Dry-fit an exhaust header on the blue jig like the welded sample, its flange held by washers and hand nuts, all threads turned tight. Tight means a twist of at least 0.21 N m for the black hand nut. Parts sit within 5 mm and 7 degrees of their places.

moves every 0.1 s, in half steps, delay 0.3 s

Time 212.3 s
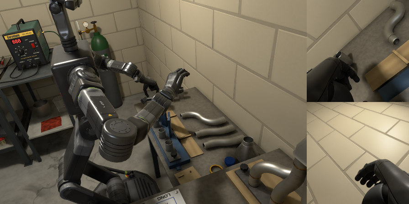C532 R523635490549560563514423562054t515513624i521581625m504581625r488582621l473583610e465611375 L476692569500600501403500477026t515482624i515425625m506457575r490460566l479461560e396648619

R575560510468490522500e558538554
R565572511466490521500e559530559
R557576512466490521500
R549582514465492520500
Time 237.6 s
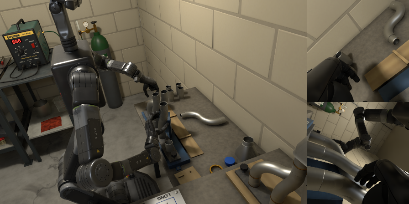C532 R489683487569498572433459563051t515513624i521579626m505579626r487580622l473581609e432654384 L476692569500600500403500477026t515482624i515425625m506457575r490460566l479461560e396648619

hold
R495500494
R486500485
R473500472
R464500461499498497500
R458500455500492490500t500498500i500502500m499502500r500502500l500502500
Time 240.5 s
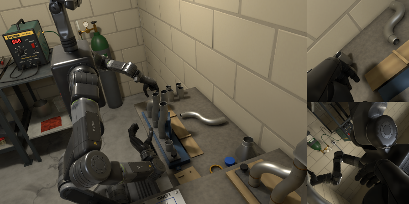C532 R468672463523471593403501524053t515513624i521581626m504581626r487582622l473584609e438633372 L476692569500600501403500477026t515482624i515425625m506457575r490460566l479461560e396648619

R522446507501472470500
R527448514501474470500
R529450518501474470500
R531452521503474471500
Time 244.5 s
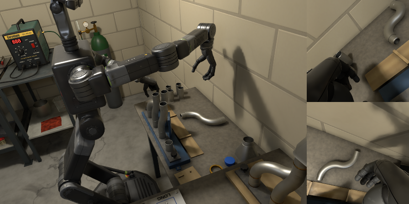C532 R547647526443582495582557500054t515513624i521581626m504581626r487582622l473584609e503593468 L477692569500600500403500477026t515482624i515425625m506457575r490460566l479461560e396648619

R508614517509476472500
R501616513510476475500
R494618508510478478500
R489618502509480480500
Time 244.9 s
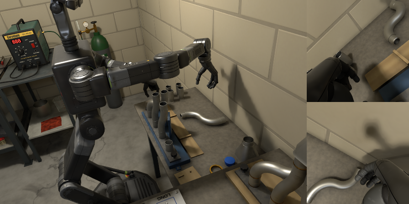C532 R552668531462592490590539518054t515513624i521581626m504581626r487582622l473584609e504602466 L477692569500600500403500477026t515482624i515425625m506457575r490460566l479461560e396648619

R486610500510482482500
R485596497506486487500
R485584494506492492500
R487566494
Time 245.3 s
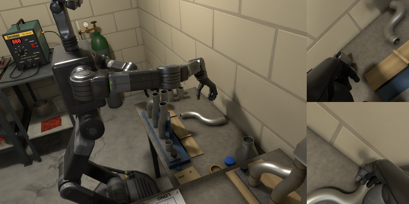C532 R551691533477597491591525534054t515513624i521581626m504581626r487582622l473584609e504614462 L477692569500600500403500477026t515482624i515425625m506457575r490460566l479461560e396648619

R489552495501500498500
R492528497
R497510498
hold
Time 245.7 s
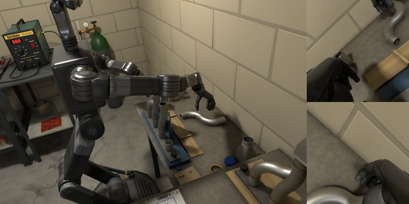C532 R549705532480598492590521537054t515513624i521581626m504581626r487582622l473584609e502622462 L477692569500600500403500477026t515482624i515425625m506457575r490460566l479461560e396648619

hold
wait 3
R496496495
hold
hold
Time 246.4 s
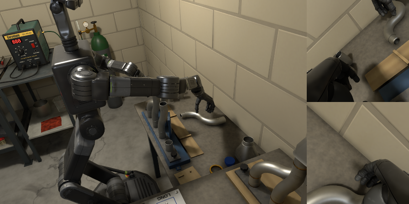C532 R549707532480598492590521537054t515513624i521581626m504581626r487582622l473584609e502622463 L477692569500600500403500477026t515482624i515425625m506457575r490460566l479461560e396648619

hold
R495510497
R492524494t500503500i500497500m500497500r500497500l500497500
R490536493t500505500i500495500m500494500r500495500l500494500
R492536494t500505500r500495500
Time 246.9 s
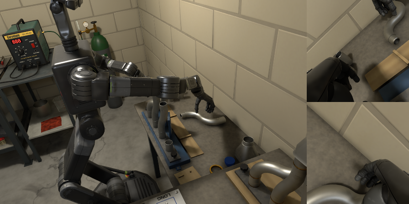C532 R548707532481598492590521537054t515513624i521581626m504581626r487582622l473584609e502622462 L477692569500600500403500477026t515482624i515425625m506457575r490460566l479461560e396648619

R492530494t500505500i500494500m500494500r500495500l500495500
R492526494t500504500i500494500m500494500r500495500l500495500
Rt500504500i500494500m500494500r500495500l500495500
Rt499504500i500493500m500499500r500499500l500495500
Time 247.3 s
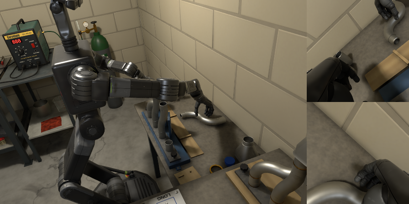C532 R547714531480598492590521537044t515517624i521577626m504576626r487577622l473579609e500627463 L477692569500600500403500477026t515482624i515425625m506457575r490460566l479461560e396648619

Rt499504500i500493500r500501500l499495500
Rt500501499i500498499m500498499r500499500l499494500
R499500497t501512498i500493498m501494499l500496500
Rt502525493i499487496m501491497r500497499l500499500
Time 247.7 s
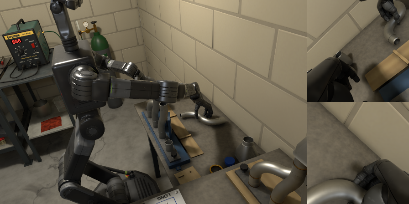C532 R546716531481598492590521537035t515520625i521570626m504572626r487573622l473573609e500628463 L477692569500600500403500477026t515482624i515425625m506457575r490460566l479461560e396648619

Rt503533489i499484495m500491497r500496499l500499500
R499496497m500492497r500496499
R499484497i500483495m500491497
R499468497501504503500t503531490
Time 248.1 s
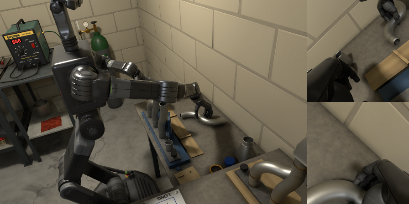C532 R546717531481598492590521538032t515522624i521568625m504569625r487572621l473570609e500628463 L477692569500600500403500477026t515482624i515425625m506457575r490460566l479461560e396648619

R501450498504508508500t502530490l500498500
R502440497507512515500i499481494
R502432494508516520500
R503432492509520526500
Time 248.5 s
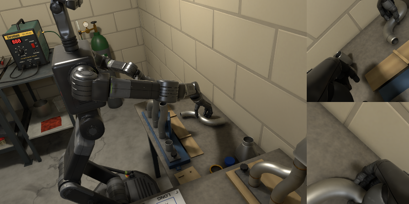C532 R546714530479598492591522536031t516523624i522569626m504570625r487570621l473569609e501625461 L477692569500600500403500477026t515482624i515425625m506457575r490460566l479461560e396648619

R502430489510522528500
R502430487510524531500
R501430484510524531500
R500434483509524533500
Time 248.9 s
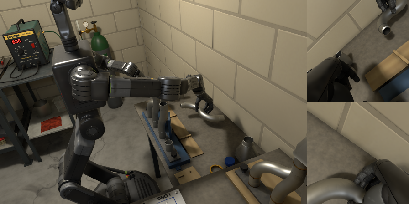C532 R546702530465594501590534527031t516523624i521569626m504570625r487570621l473568609e503620458 L477692569500600500403500477026t515482624i515425625m506457575r490460566l479461560e396648619

R499436480509522533500
R498438482509522533500
R497440479509522533500
R496442478509522533500
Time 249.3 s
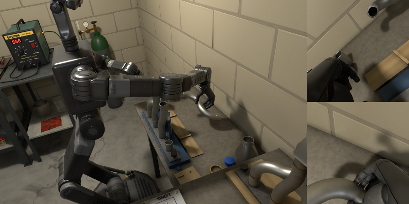C532 R546689528447583515584551515031t516523624i521569626m504570625r487570621l473568609e504616454 L477692569500600500403500477026t515482624i515425625m506457575r490460566l479461560e396648619

R494444477507520532500
R493444476506520533500
R494446474506520533500
R494448474506520533500
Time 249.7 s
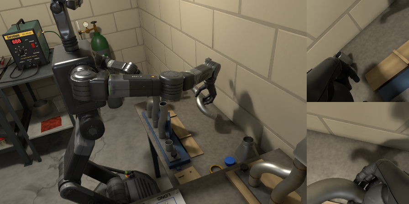C532 R545677525433568529573568507031t516523624i521569626m504570625r487570621l473568609e505614451 L477692569500600500403500477026t515482624i515425625m506457575r490460566l479461560e396648619

R492452473505520535500
R490452472507520536500t501529490m501489496l500498500
R489454470507518536500
R487454469505518535500
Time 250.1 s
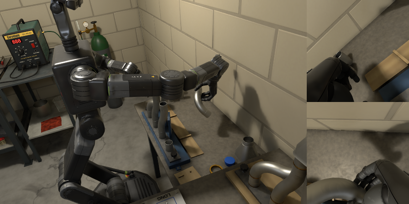C532 R543666520424550541556583501031t516523624i521569626m504570625r487570621l473568609e505613449 L477692569500600500403500477026t515482624i515425625m506457575r490460566l479461560e396648619

R486456471505518535500
R487458469505518535500
R487460469504516537500
R485460468504516537500
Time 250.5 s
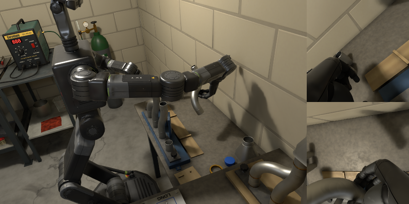C532 R541657515421530553534594498031t516523624i521569626m504570625r487570621l473567609e505613445 L477692569500600500403500477026t515482624i515425625m506457575r490460566l479461560e396648619

R483462469504514537500
R481464468506514538500
R481464468506514538500
R482466466504514537500
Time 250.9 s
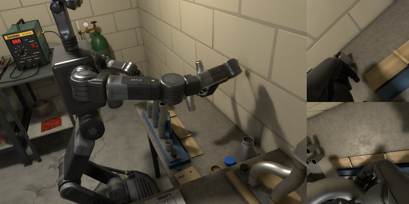C532 R539649510423508563509600498031t516523624i521569626m504570625r487570621l473567609e505614439 L477692569500600500403500477026t515482624i515425625m506457575r490460566l479461560e396648619

R479466466504514537500
R479468466503512538500t500529490m500489496e489510459
R479468466505512539500e488512458
R478470465506512538500e487510452
